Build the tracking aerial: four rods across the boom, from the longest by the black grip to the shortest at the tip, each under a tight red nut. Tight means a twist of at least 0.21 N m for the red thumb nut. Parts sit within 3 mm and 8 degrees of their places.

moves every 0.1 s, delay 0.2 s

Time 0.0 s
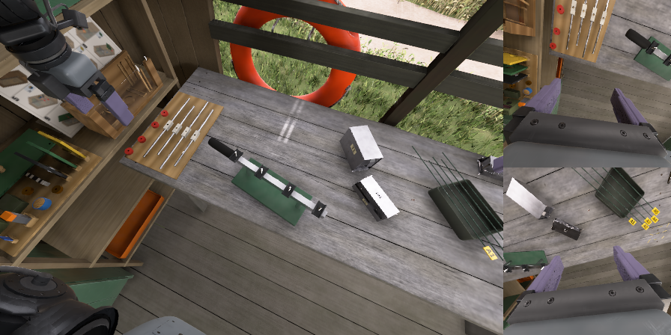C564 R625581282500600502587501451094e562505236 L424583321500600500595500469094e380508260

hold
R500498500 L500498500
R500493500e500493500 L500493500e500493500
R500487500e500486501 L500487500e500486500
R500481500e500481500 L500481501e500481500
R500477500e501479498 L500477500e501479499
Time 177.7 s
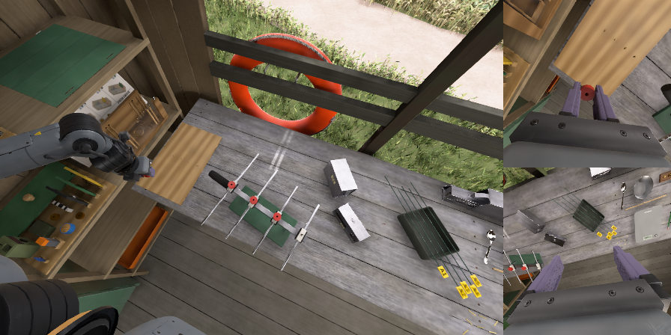C564 R660581267500600502587501451094e591512226 L411661321493597522599505510026e357570269

L550500484503478489500e523500535
L551500483502478488500e528498537
L551499483501478487500
L551500482499477487500
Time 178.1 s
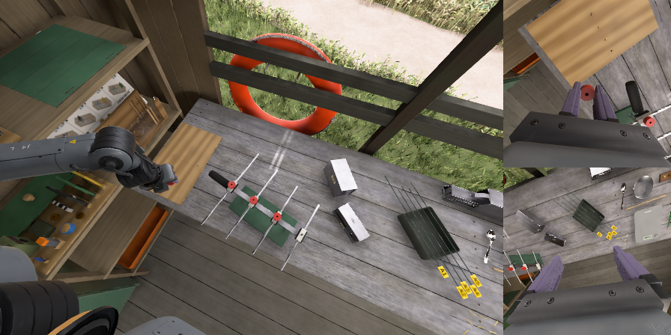C564 R660581267500600502587501451094e591512226 L436661312500596528589487544026e369570287

L551501482497477487500
L551501482495477487500
L551500482494477488500e549502530
L551500481493477489500e552500528
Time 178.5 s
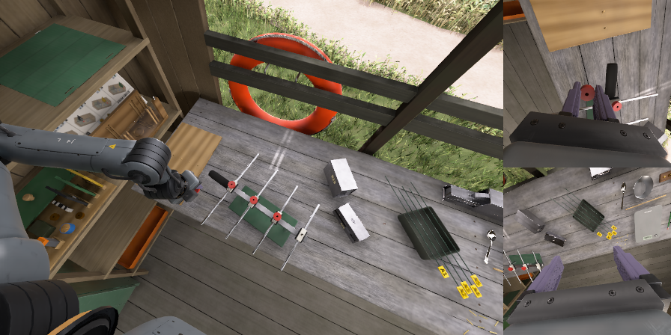C564 R660581267500600502587501451094e591512226 L459661305509596528565473571026e387572302

L551500481492477491500e555501525
L550500481491478492500e557494520
L549500481491478494500e558494516
L549500481491478495500e559492511
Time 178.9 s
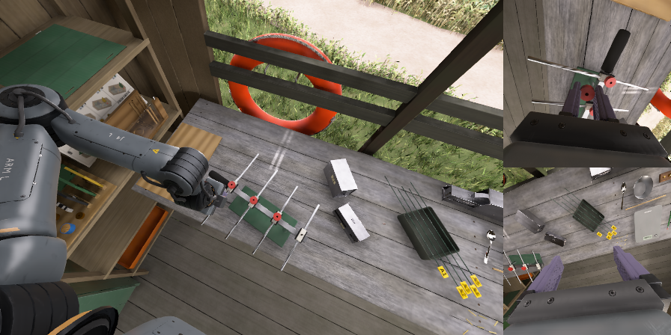C564 R660581267500600502587501451094e591512226 L481661296515596522532475591026e412571313

Re499499501 L550500480491479497500e560490505
L549500482491480498500e556495501
L549500481491481500500e557495496
L548500481492482502500e559492491
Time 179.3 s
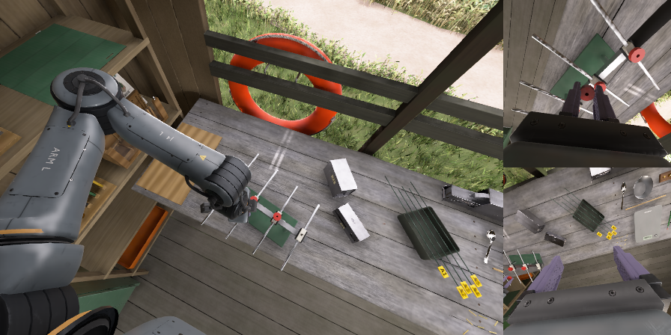C564 R660581267500600502587501451094e591512226 L503661288516598514499486599026e438568316

L548500482493483503500e557497487
L548500481494484504500
L548500481495486505500e554499479
L546501481495488505500e551493476
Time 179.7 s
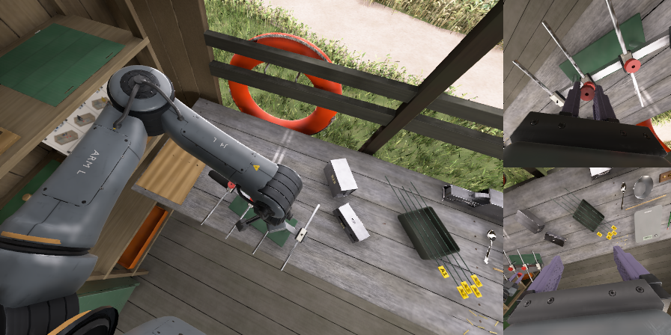C564 R660581267500600502587501451094e591512227 L525662280509599506472497596026e464568310

L539502486497491504500e542499475
L529504490499494503500e531503480
L515504493499497502500
hold
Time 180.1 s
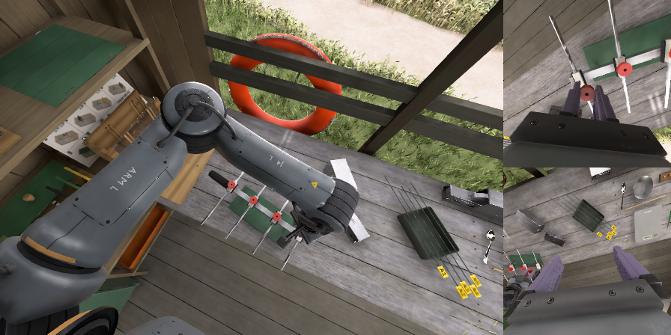C564 R660581267500600502587501451094e591512226 L542662273502600501458500591026e480566302

hold
hold
hold
hold
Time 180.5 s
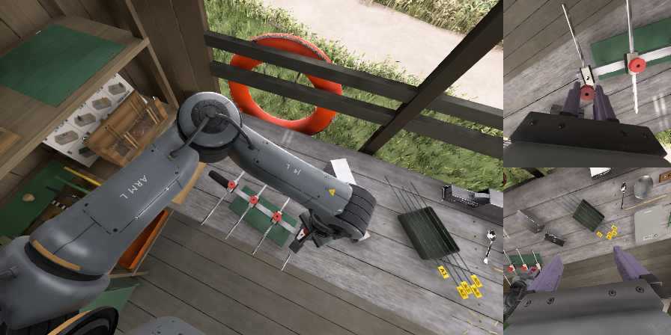C564 R660581267500600502587501451094e591512226 L546663271500600500455500589026e484567299

hold
L496506497
L492512495
L494513496
L498509499
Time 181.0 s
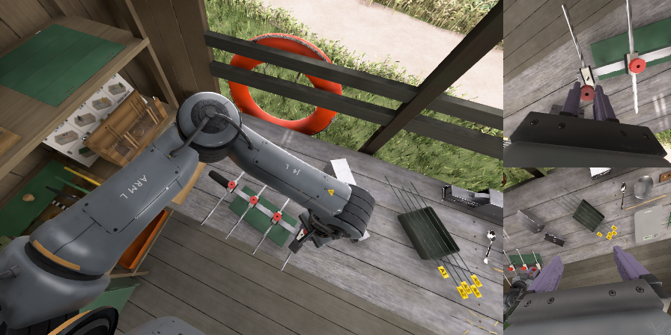C564 R660581267500600502587501451094e591512226 L545664271500600500455500589026e484567299

L500506500
L500506500
L500507500
L501507500
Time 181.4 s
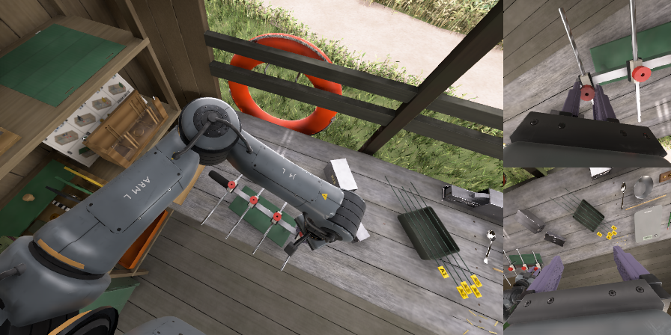C564 R660581267500600502587501451094e591512226 L543669270500600500455500589026e483570300

L501505500
hold
hold
L500501499500523500500
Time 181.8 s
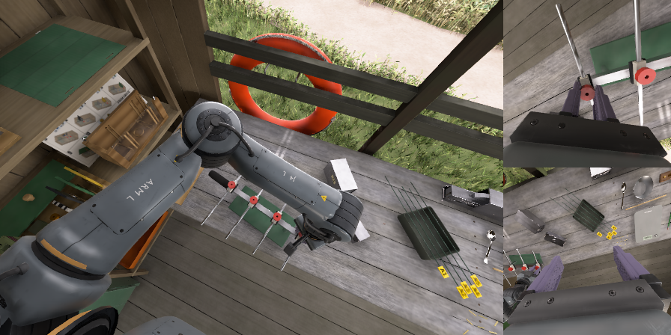C564 R660581267500600502587501451094e591512226 L544671270500600500455500589026e484572299

L500501499500547500500e505486497
L500501499500555500500
L500501499500555500500e507481494
L500501499500555500500
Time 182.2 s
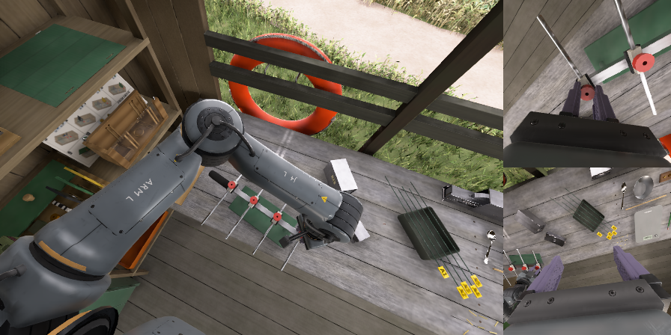C564 R660581267500600502587501451094e591512226 L543671270500600500499500600025e485567298

L500501499500555500500
L500501498500554500500e508481491
L500501498500555500500e505488494
L499501498500555501500e501499499
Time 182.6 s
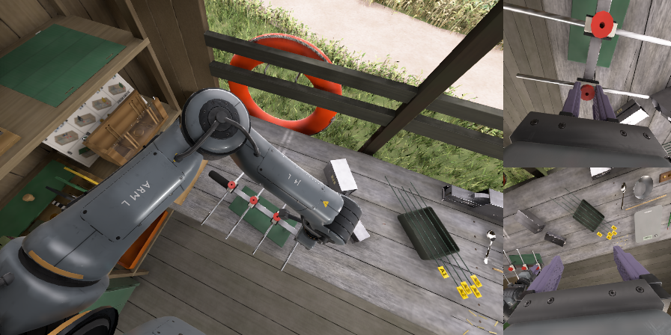C564 R660581267500600502587501451094e591512226 L544671270500600500573500568025e488559295

L499501498500555500500e501500499
L499501498500555500500e500500500
L499500498500555501500e500504501
L498500498500555501500e500500500
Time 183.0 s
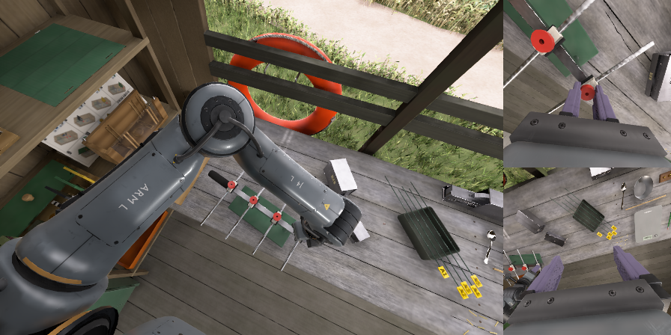C564 R660580267500600502587501451094e591512226 L544671270501600500600499491025e489558295

L498500498500555501500e501500499
L498500498500555501500e499501501
L498500498500555501500e501498499
L498500498500555501500e500499500
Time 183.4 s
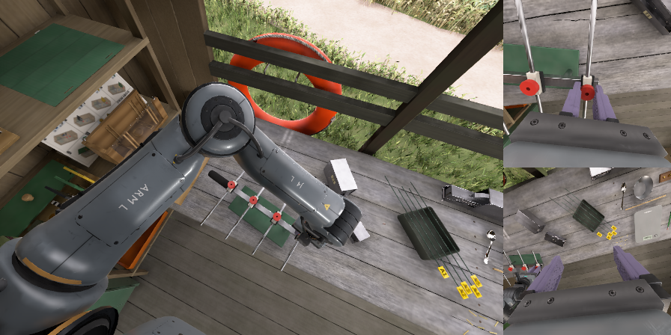C564 R660581267500600502587501451094e591512226 L544671270501600500568500426025e488558295

L498500499500555501500e501498499
L497500499500555501500e501499499
L497500499500554501500e499501501
L497500499500555501500e500500500
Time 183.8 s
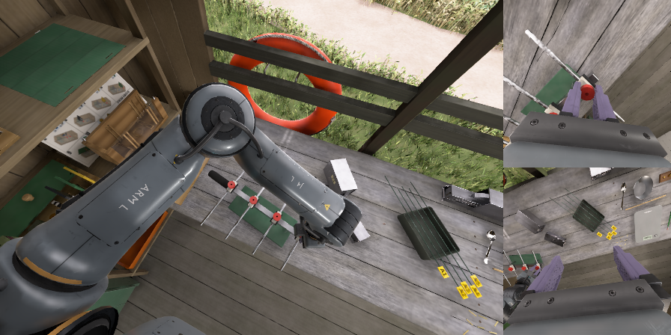C564 R660581267500600502587501451094e591512226 L544671270501600500491500400025e489558295

L498500500500555501500e501498499
L498500500500555501500e499501501
L498500500501554500500
L498500500501554500500
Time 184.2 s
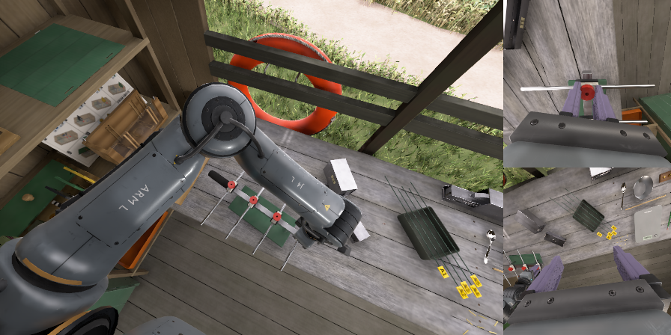C564 R660581267500600502587501451094e591512226 L544671270500600500414500449025e489558295

L498500500500555501500
L499500500500555501500
L499500500501551501511
L499501501501531501500e508486488
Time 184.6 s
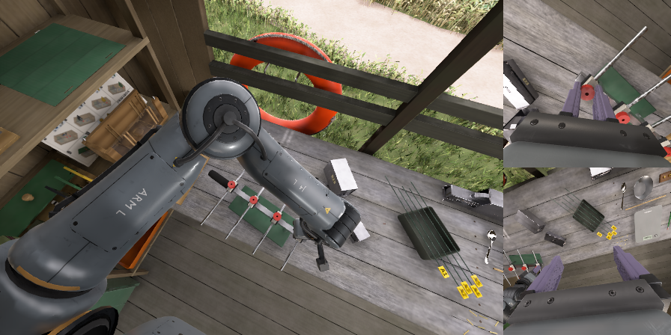C564 R660580267500600502587501451094e592512226 L544671270501600500402501519025e491553292

L500502502500506500500
L501502502500478500500e495514510
L500502502500456500500
L500500501500447500500
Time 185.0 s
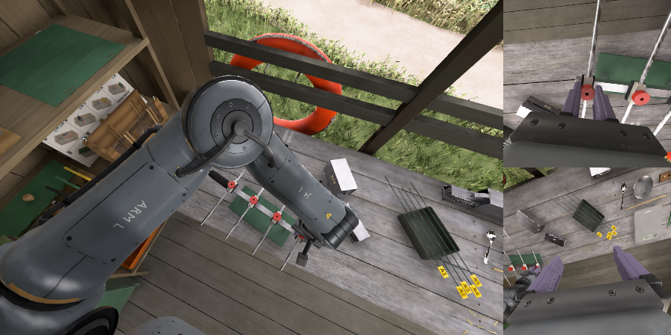C564 R660581267500600502587501451094e591512226 L544672270501600500418500557034e492551290

L500500500500445500500
L501500500500445500500
L500500500500445500500
L500500500500445500500
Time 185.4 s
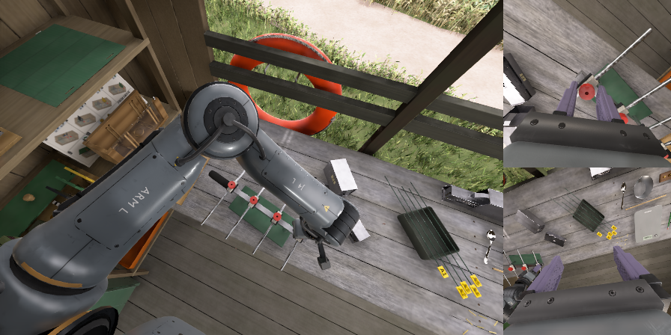C564 R660581267500600502587501451094e591512226 L544672271500600500400500492036e489557294

L500500500500445500500
L500500500500446500500
L500500500500446500500e496514504
L500500500500445500500
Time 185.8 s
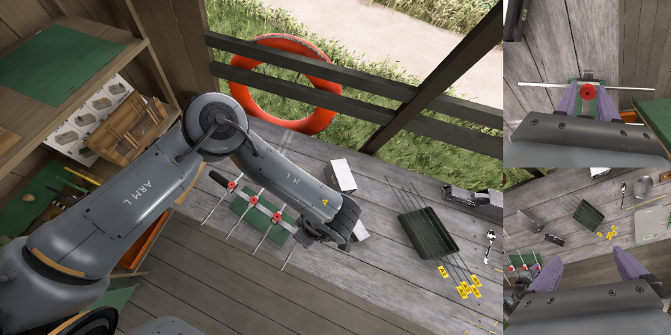C564 R660581267500600502587501451094e591512226 L544672271500600500448500414036e485568298

L500500499500446500500
L500500500500446500500
L500500500500445500500e498510501
L500500500500445500500e502500499
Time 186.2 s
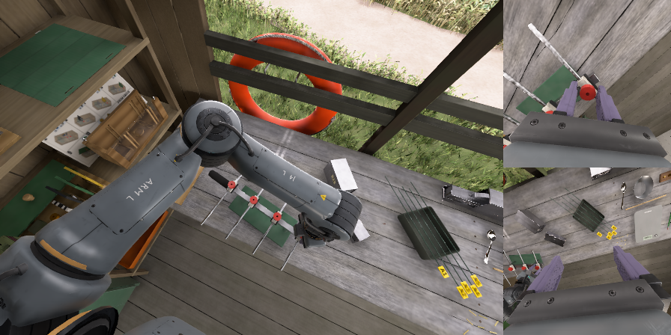C564 R660581267500600502587501451094e591512226 L544672270500600500519500402036e484572299

L500500500500446500500e502499499
L501500500500446500500e502498499
L500501500500445500500e500502500
L500500500500445500500e500500500
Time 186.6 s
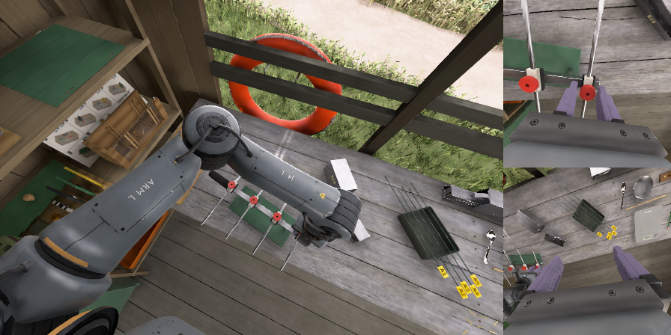C564 R660581267500600502587501451094e591512226 L544672271500600500585500448036e483575300

L500500500500445500500e500501500
L500500500500445500500e502500499
L500500500500446500500e500501500
L500500500500446500500e500499500
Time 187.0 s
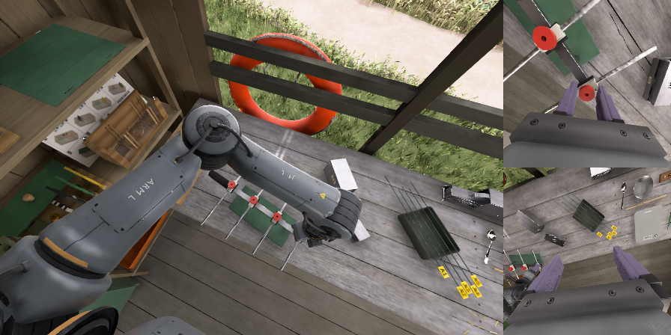C564 R660581267500600502587501451094e591512226 L544672271500600500592500538036e483575300

L500500499500445500500e499501500
L500499500500445500500e500500500
L500500500500445500480e500500500
L500501500500445500500e500499500
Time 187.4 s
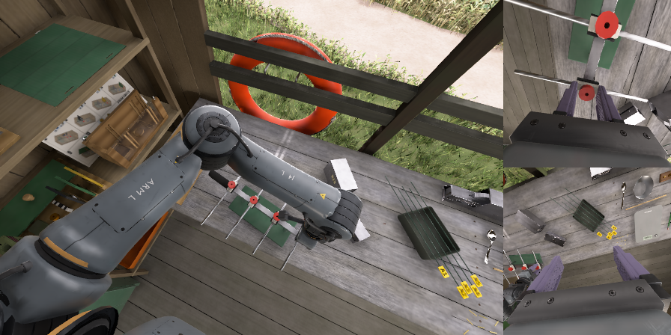C564 R660581267500600502587501451094e591512226 L544672270500600500533500594036e483575299

L500500500500449500500e500498500
L500500500500469500500
L500500500500489500500
L500500500
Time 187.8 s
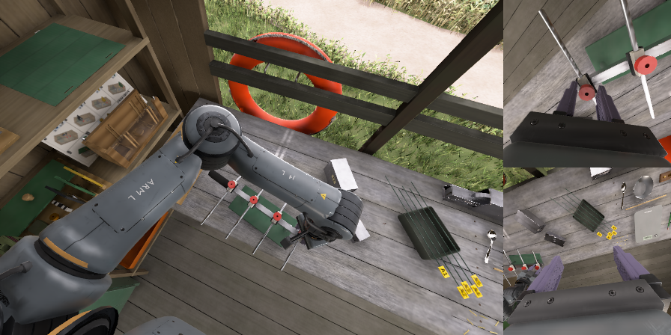C564 R660580267500600502587501451094e592512226 L544671271500600500459500591035e483574299

hold
hold
hold
L500500501500524500500
L500500501500547500500e504485498
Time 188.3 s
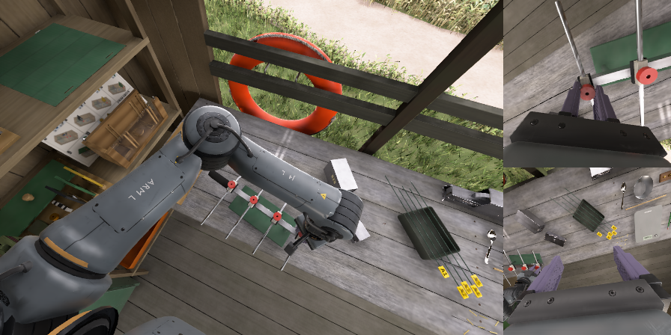C564 R660581267500600502587501451094e592512226 L544671270500600500455500589027e483575299

L500500501500554500500
L500500501500555500500
L500500501500555500500e506479496
L500500501500555500500
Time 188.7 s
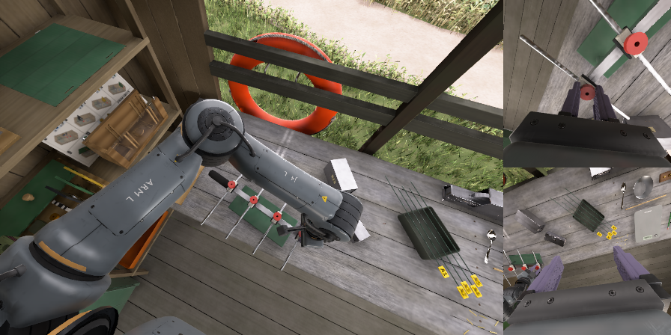C564 R660581267500600502587501451094e592512226 L544672270500600500529500596027e485569298

L500500501501555500500
L499500501501556500500
L500500502500556500500e504489495
L500500502500555500500e502492497
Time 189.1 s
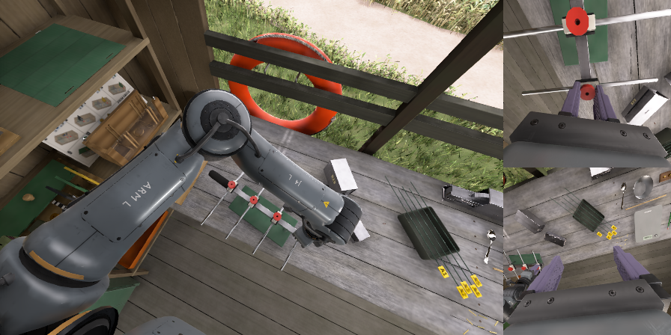C564 R660581267500600502587501451094e592512226 L544672270500600500591500542027e488561296

L500500502501555500500e501496499
L500500502501555500500e501500500
L500500502501555500500e500499500
L500500502500555500500e500500500
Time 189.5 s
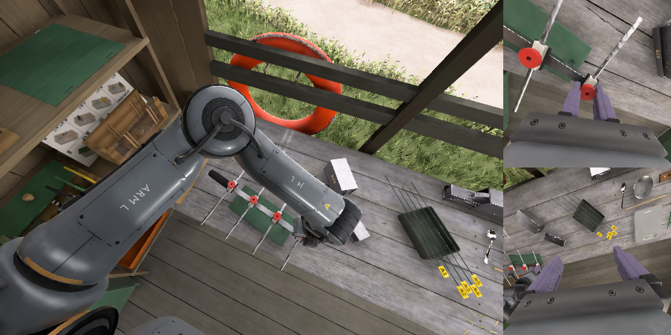C564 R660581267500600502587501451094e591512227 L544672270500600500592500460027e489559295

L500500502500554500500e499501501
L500500501501554500500e500499500
L500500501501555500500e500499500
L500500501500555500500e500499500
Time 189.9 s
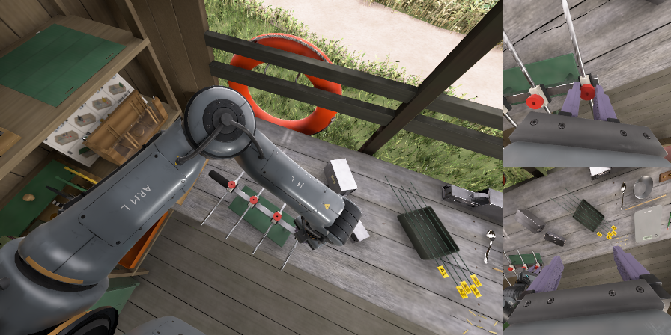C564 R660581267500600502587501451094e591512226 L544672270500600500542500409027e489559295

L500500501500555500500e500499500
L500499501500555500500e499501501
L500499501500555500500e499500501
L500499501500555500500e500500500
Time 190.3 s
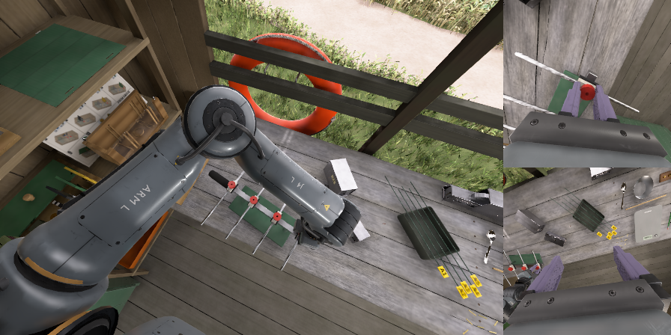C564 R660581267500600502587501451094e591512226 L544672270500600500451500413027e489559295

L500499501500555500500e500500500
L500499501500554500500e500500500
L500499501500554501500e502495497
L500499501500554501500
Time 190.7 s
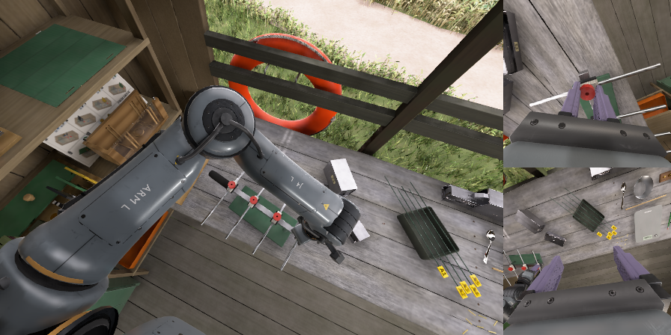C564 R660581267500600502587501451094e591512227 L544672270500600500403500478027e489560295

L500499501500549500500
L500499501500544500500e509481488
L500499501501535500510e514473479
L499499501501517500509
